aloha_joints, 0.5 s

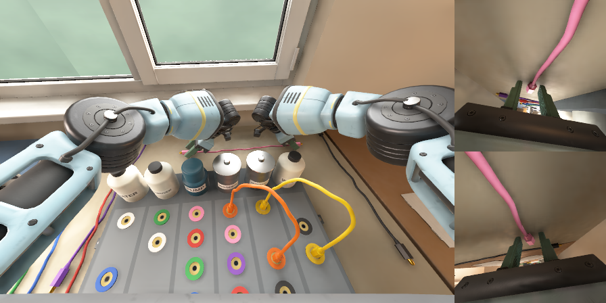R joints 129 10 -126 57 -98 93 -46, 655 -265 16, 4 -68 -73, 100 6 0, 34. L joints 126 -6 -124 47 -90 103 -35, 613 147 16, -7 69 -72, -99 -10 0, 33. Torso joints 302. Base. Head 0 48. Camera 224 0 441, 67 0 -74, 0 -100 0
[2.195, -0.097, -2.161, 0.819, -1.563, 1.802, -0.619, 0.30, 2.249, 0.168, -2.196, 0.998, -1.714, 1.625, -0.804, 0.31, 0.302, 0.000, 0.000, 0.000, 0.001, 0.837]

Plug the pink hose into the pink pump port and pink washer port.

[2.187, -0.103, -2.164, 0.804, -1.566, 1.799, -0.625, 0.00, 2.245, 0.169, -2.194, 0.994, -1.713, 1.618, -0.807, 0.00, 0.302, 0.000, 0.000, 0.000, 0.002, 0.835]
